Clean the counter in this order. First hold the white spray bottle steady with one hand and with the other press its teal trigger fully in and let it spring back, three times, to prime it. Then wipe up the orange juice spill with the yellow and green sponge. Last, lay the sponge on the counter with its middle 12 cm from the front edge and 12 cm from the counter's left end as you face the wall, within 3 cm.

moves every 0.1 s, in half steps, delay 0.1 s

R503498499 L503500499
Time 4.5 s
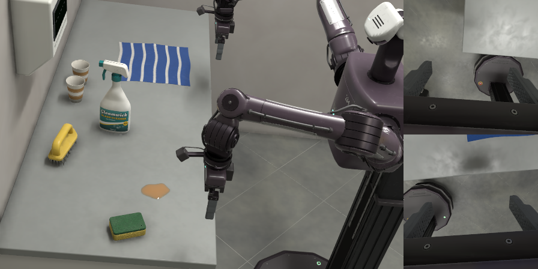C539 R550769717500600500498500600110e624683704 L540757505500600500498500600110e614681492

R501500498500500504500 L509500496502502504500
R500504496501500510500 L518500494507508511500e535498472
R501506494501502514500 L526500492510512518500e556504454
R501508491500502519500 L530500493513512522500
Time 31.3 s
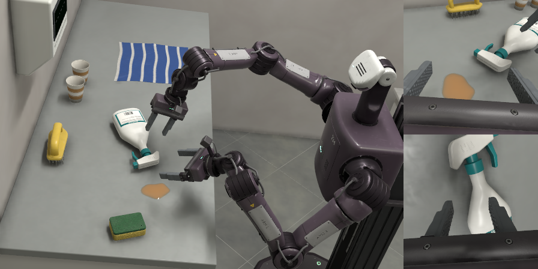C539 R500792612466594492408465480051e583737659 L514784566418541540543499590110e608818520

R507500492e499498486 L503494490e497492482
R504500500500498500500
L502496504
hold
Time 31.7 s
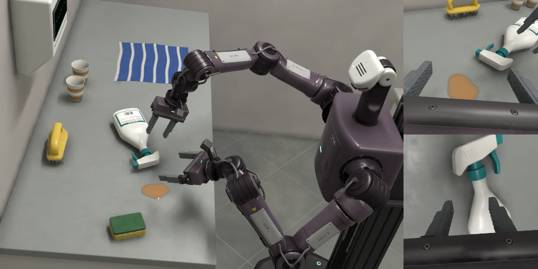C539 R501792611467594492409466478051e584736658 L514784565419541541545499589110e607818518

hold
hold
R503500502
R502500504
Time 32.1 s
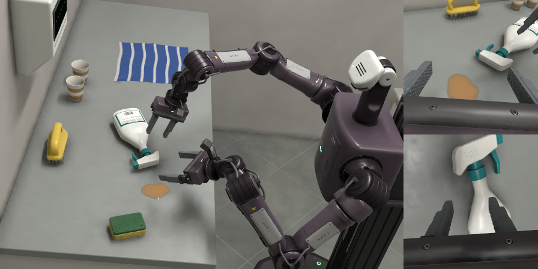C539 R501792611467594492409466478051e584736658 L514784565419541541545499589110e607818518

hold
hold
hold
R494506499500494500493
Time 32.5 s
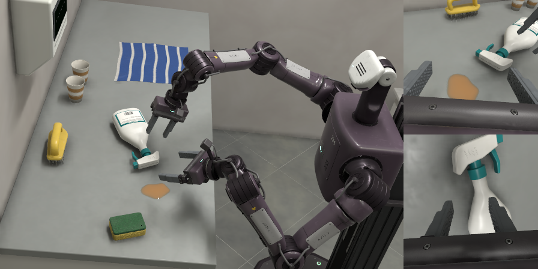C539 R501792611467594492409466478051e584736658 L514784565419541541545499589110e607818518

R484516495500486500500e497502475
R477524491501478498500e496502460
R474526489501474498500e493510449
R477534488500480500500e491520453
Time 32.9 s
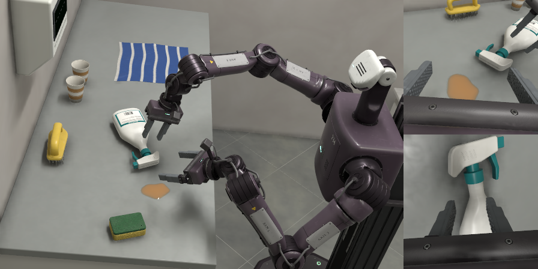C539 R495798609470595488412468464044e583737651 L514784565419541541545499589110e608817518

R482536491500488500500
R489534495
R493534496
R495530497
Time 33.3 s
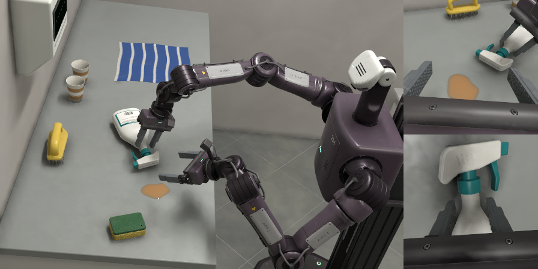C539 R491805607471595486414468460044e582740646 L514784565419541541545499589110e607818518

R498524499
R500512500
R503504502
hold
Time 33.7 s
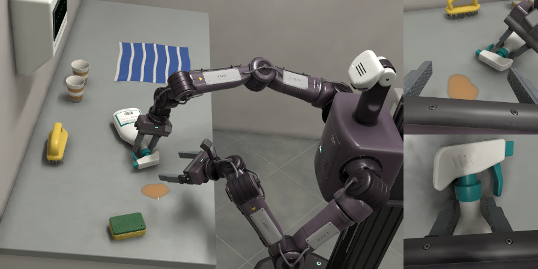C539 R490809607471595486414468460044e581744644 L514784565419541541545499589110e607818518

R505500503500500500494
hold
R506498501
R506498501500500500494
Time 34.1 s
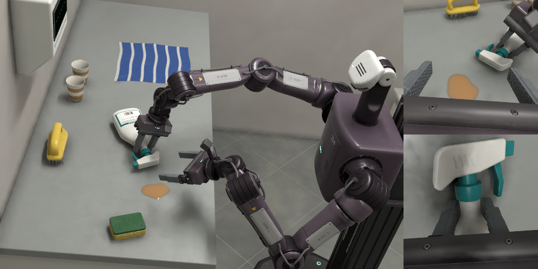C539 R490809607471595486414468460038e581744644 L514784565419541541545499589110e607818518

hold
R505500503500500500494
hold
R505500503499500502494
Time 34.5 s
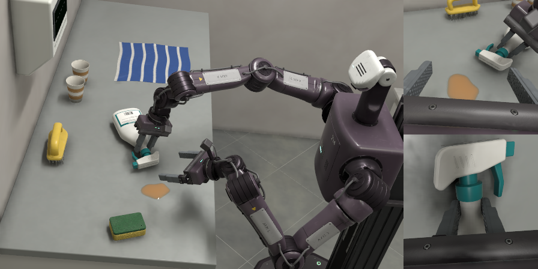C539 R490809607471595486414468460031e581744644 L514784565419541541545499589110e607818518

hold
hold
hold
hold
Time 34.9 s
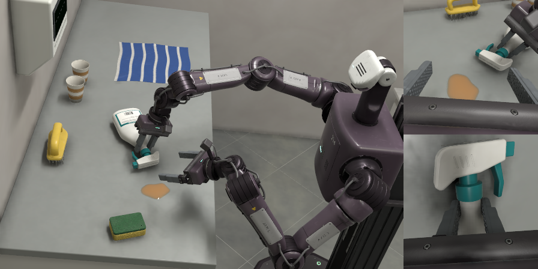C539 R490809607470594486415467460030e581744645 L514784565419541541545499589110e607818518

hold
hold
R507500504
hold
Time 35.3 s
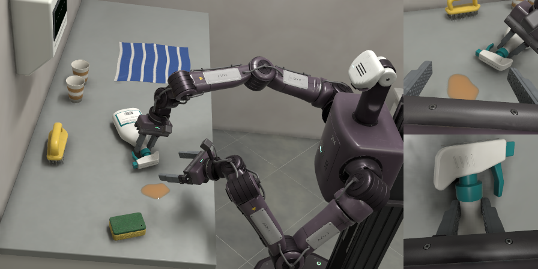C539 R490809607470594486415467460030e581744645 L514784565419541541545499589110e607818518

hold
R506492506497504498500
R506482509491508495500
R508470510485512493500
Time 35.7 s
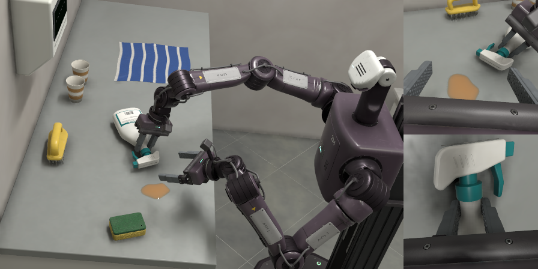C539 R490809607471595485414468461030e581744646 L514784565419541541545499589110e607818518

R510462511480512495500
R511452513477514495500
R511450516474518493500
R511452516472518492500e504490535
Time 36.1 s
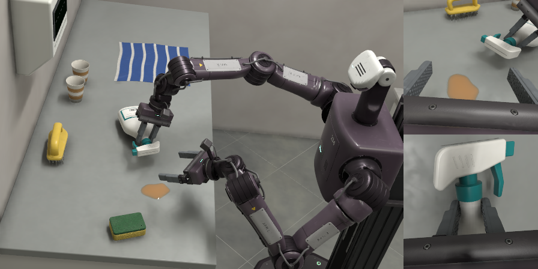C539 R491800609474592473409467476030e581742651 L514784565419541541545499589110e607818518

R510456515472516492500e507492539
R508456514471516494500
R506456513470516496500
R505458515470516496500
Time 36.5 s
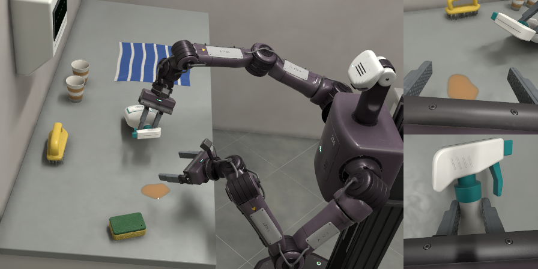C539 R492791612474586456405468495030e583740662 L514784565419541541545499589110e607818518

R505458515470516496500
R503460514469516497500
R499462513471516498500
R497462512471516498500
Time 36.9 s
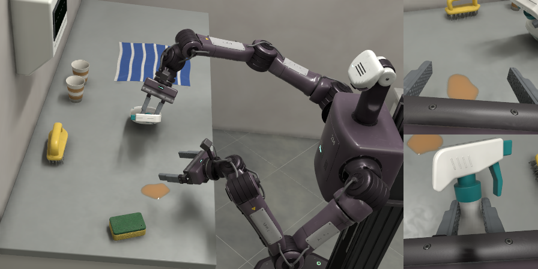C539 R491781616468573439405472516030e586744677 L514784565419541541545499589110e607818518

R497464512469516500500
R494466513470516503500
R493468515470514503500
R492470514468514502500
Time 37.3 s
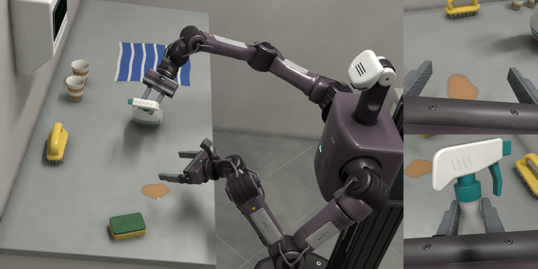C539 R489775619461559430408477532030e588750685 L514784565419541541545499589110e607818518

R488472512469516505500 L502498501
R487472511471516506500 L500498516e499496495
R486470512471514506500 L496498537499498502500e496496502
R486470512470514507500 L490498562501496503500
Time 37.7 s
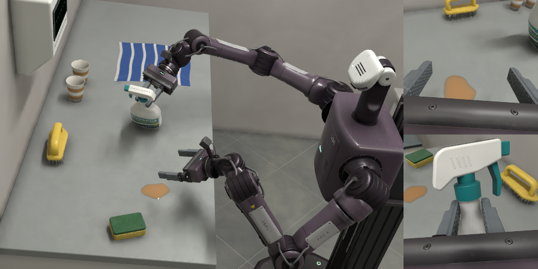C539 R485769623450538422414485548030e593761694 L513784569418541541544500590110e607817518

R484472514470514507500 L488498582502494501500
R486474512470514507500 L485496589501494503500
R485476510469512509500 L484496591501494503500
R484482507470512510500 L486496592501492503500
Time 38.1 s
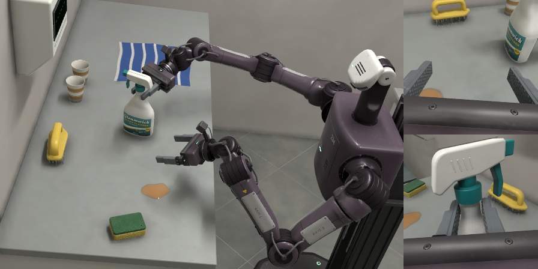C539 R481765626441520422419492559031e595769697 L509784587416540538541500591110e605817523

R482488510475512511500 L484498591501492503500
R479492515479514508500 L478498587501494503500
R474492517484514507500 L471498586502496504500
R467492515 L462500582
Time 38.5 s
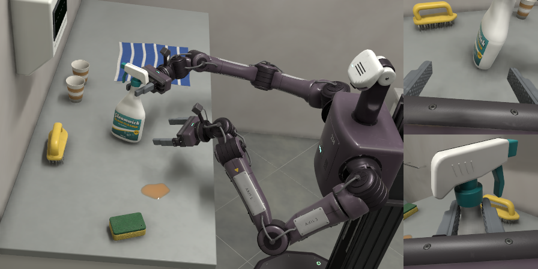C539 R475764629432501427427500568030e597779696 L503784610414538533536500593110e595807528

R466492514497502501500 L455500574502498501500e459444541
R475492511 L456498560502498501500e467448543
R485494505 L461498544
L472498530
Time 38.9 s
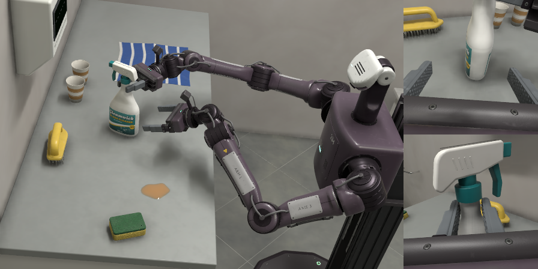C539 R468764632431500427427501569030e593776692 L493785624413538532534500594110e589797537

R504492498 L482496517
L493496508
hold
hold
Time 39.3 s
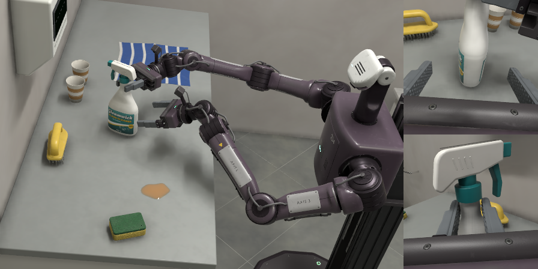C539 R468764632431500427427501569030e593776692 L490785627413538532534500594110e588795540

L502498497
hold
R504494498499500502500
L505496496
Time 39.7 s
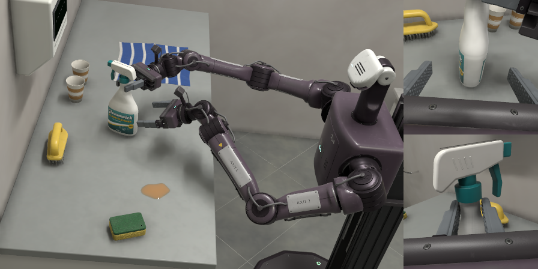C539 R468764632431500427427500569030e593776691 L490785627413538532535499594110e588795540

hold
R507494497
hold
hold
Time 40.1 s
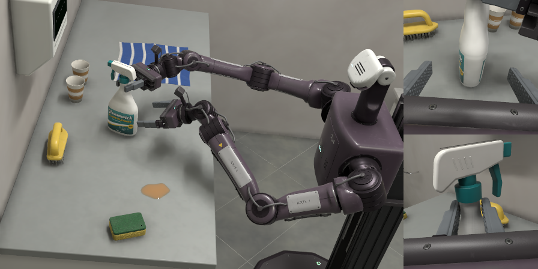C539 R468764632431500427427500569030e593776692 L490785627413538532535499594110e588795540

hold
R499498497499498502506 L489504503
R498500496499494502500 L472510511499498502500
R499502497 L456516518
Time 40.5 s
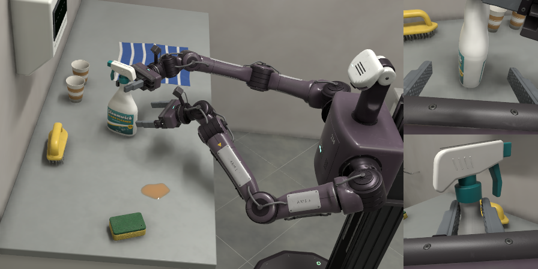C539 R467764632432500427427500568030e592776691 L488786628413538532534500594110e587795541

R504500498 L450518521500500500496
R505502499 L454518519
R504504498 L457516516
L459516513502498501496
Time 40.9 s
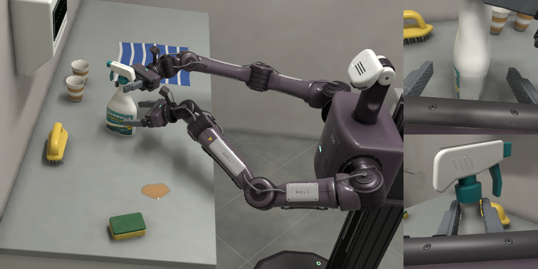C539 R467765633433499426426501567030e591776690 L477790632413538531534500594106e586788549

L462514512502498501496
L471512508500500500496
L481508505500500500496
L493502500500500500496
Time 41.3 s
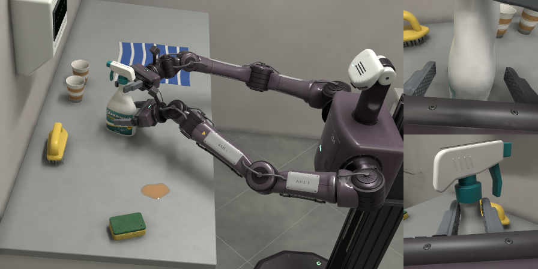C539 R467765633433499426426501567030e591776690 L469794636413538531533500594098e586781559

L502498497500500500496
L505498496500500500496
R505506496503500499510 L503498495500500500496
L504498498500500500496
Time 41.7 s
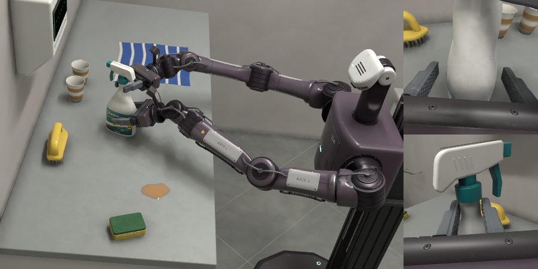C539 R467765632433499426426500567030e591776690 L468794636413538531533500594090e586779561

L505498496500500500496
L505498496502500501496
L505498496502500501496
L505498496500500500496
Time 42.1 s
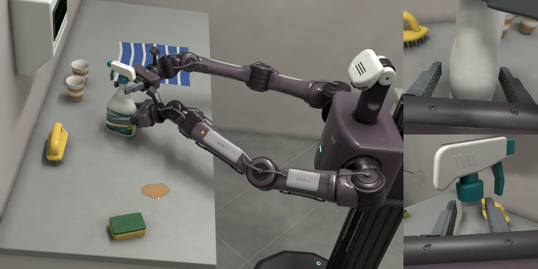C539 R467766632433499426426500567040e591776690 L467794636413537531533500594082e586779561

R504498498 L507496497500500500496
L507496497500500500496
L505498496500500500496
L503498495500500500496
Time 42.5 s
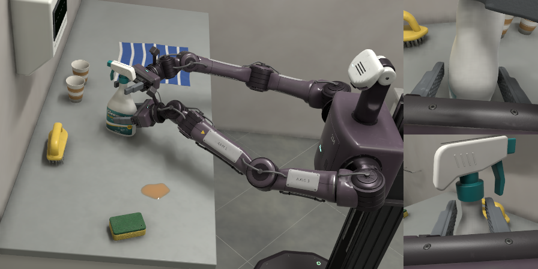C539 R467766632433500426426500567040e591776690 L468794636413538531533500594074e586780561

L504496498500500500496
L505496499500500500496
L507496497500500500496
L505498496500500500496
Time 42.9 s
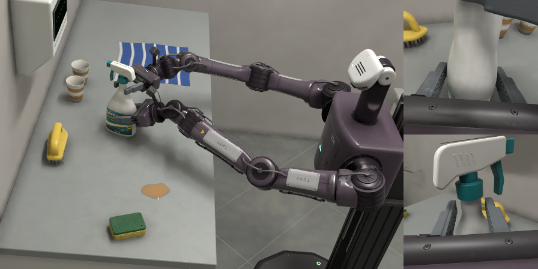C539 R467766632433500426426500567040e591776690 L468794636413538531533500594066e586779561

L503498495500500500496
L505498496502500501496
L507498497502500501496
L505498496500500500496
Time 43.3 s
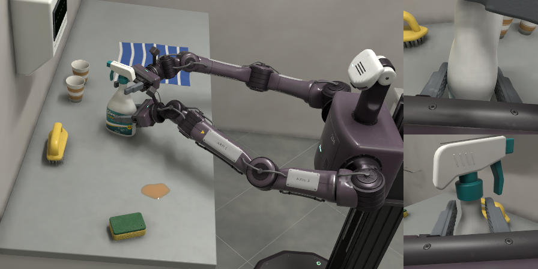C539 R467766632433500426426500567040e591776690 L468794636413538531533500594058e586780561

L505496496500500500496
L505496496500500500496
R505498499
R512500507
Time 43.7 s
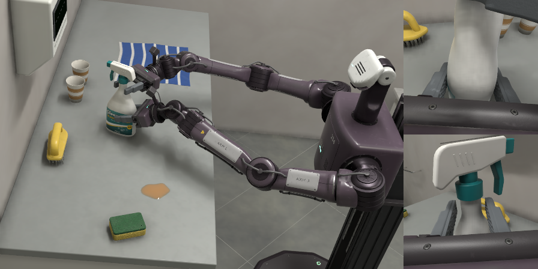C539 R467766632433500426426500567040e591776690 L468794636413538531533500594056e586779561

R518500513500500500540
R514500508500500500540
R507498500500500500540
R504498498500500500540
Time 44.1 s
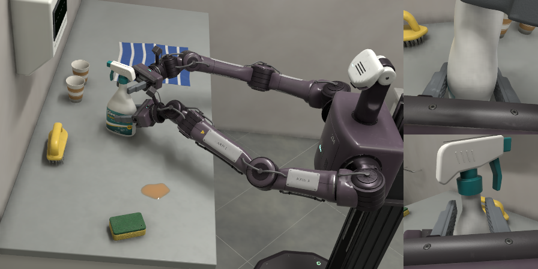C539 R469766634433500426426500567053e593777692 L468794636413538531533500594056e586779561

R504498498500500500531
hold
hold
hold
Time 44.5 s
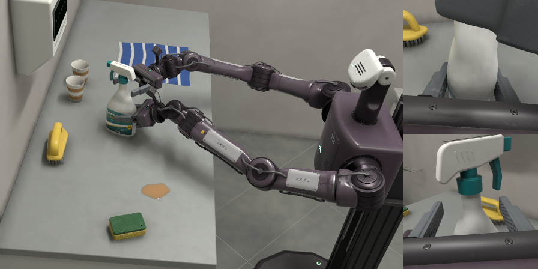C539 R469766634433500426426500567080e593777692 L468794636413538531533500594056e586779561

R503496499500498500500
R494494506500494500500
R484492511502492501500
R484486500
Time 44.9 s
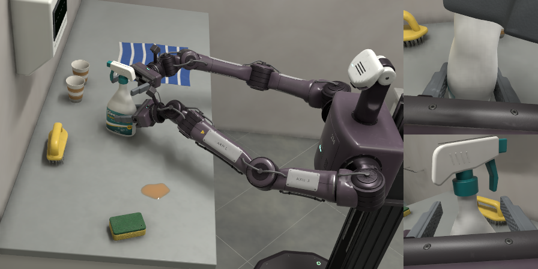C539 R467766636436500423423500564084e591773689 L468794636413538531533500594056e586779561

R488482486
R489484475
R486488473
R488494477 L505496496
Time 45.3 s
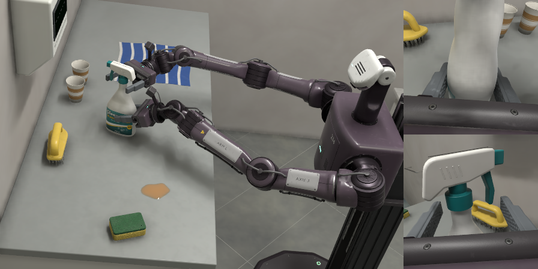C539 R463763633436500423423500564084e588770685 L468794636413538531533500594056e586779561

R494496482500500500500
R499498490
hold
hold
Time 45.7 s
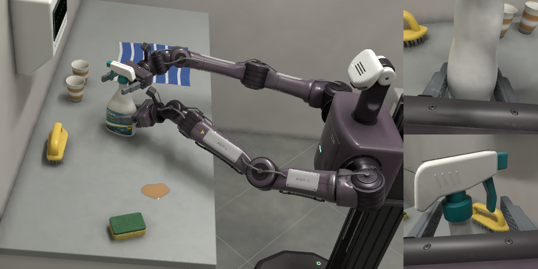C539 R461763630436500423423500564084e585768680 L468794636413538531533500594056e586779561

hold
hold
hold
R506496494 L506496494
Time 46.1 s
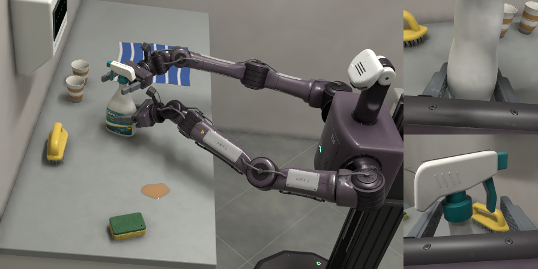C539 R461763630436500423423500564084e585768680 L468794636413538531533500594056e586779561

R507496492
R507496492 L506494494
hold
hold
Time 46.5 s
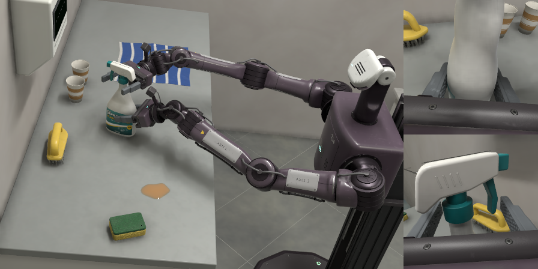C539 R461763630436500423423500564084e585768680 L468794636413538531533500594056e586780560

hold
R508498495500500500460
R508498495500500500460
R507498497500500500460
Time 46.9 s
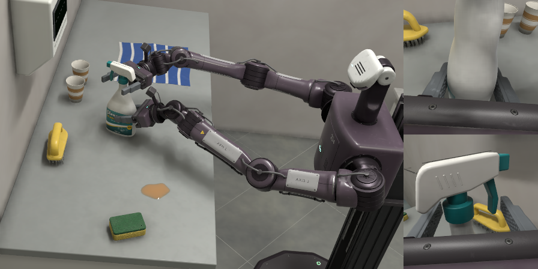C539 R461763630436500423423500564083e585768681 L468794635413538531533500594056e586780560

hold
R507498497500500500460 L507494497
R505498499500500500490
R504498500502500501490
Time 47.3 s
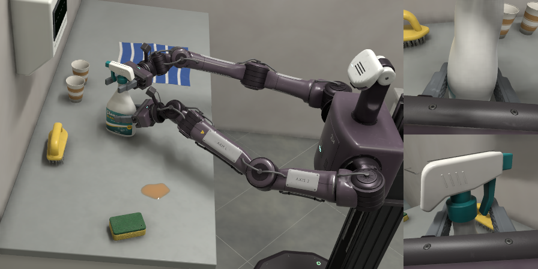C539 R461762629436500423423501564049e585768681 L467794635413538530533500595056e586779561

R505498499502500501490
R505498499502500501490
hold
hold
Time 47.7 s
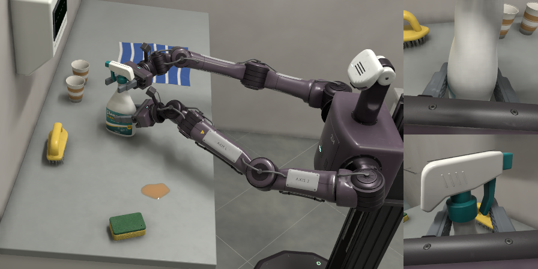C539 R461763629436501423423501564048e585768681 L467794635413538530533500595056e586779561

hold
R505498499501498503532
hold
hold
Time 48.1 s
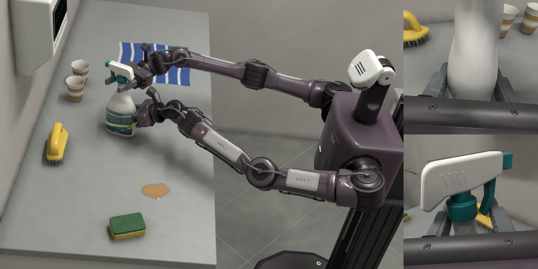C539 R461763629436500423423502564048e585768680 L467794635412538530532500595056e586779561

hold
hold
hold
hold
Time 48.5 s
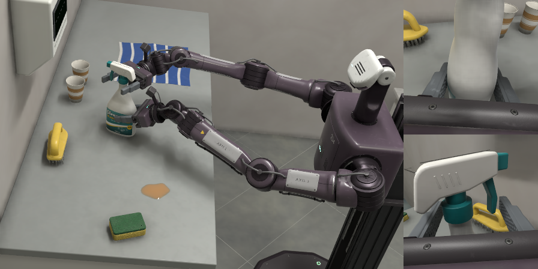C539 R461763630437500423423501563080e585768680 L468794636413538531533500594056e586780561

R507496497502500501460
R507496497500500500460
R507498497500500500460
hold
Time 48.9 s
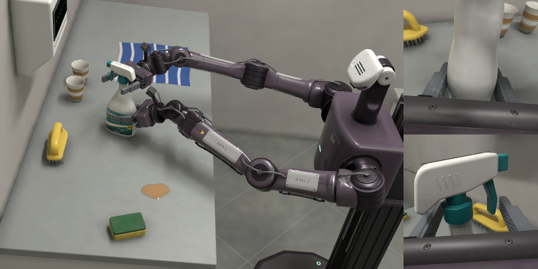C539 R461762630437500423423500563073e585767680 L468794636413538531533500594056e586780560

R508498495500500500460
R508496498500500500490
R507498500501500503531
R505496499501500503500
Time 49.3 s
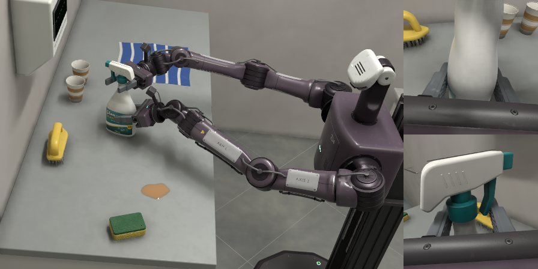C539 R461763629436500423423501564048e585768680 L467794636413538530533500595056e586779561

hold
R508498495
hold
R507498497500500500460
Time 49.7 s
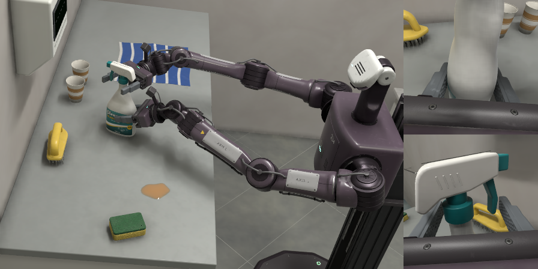C539 R461763630436500423423500564080e585768680 L468794636413538531533500594056e586780560

R507498497500500500460
R507498497500500500460
hold
R507498497500500500460
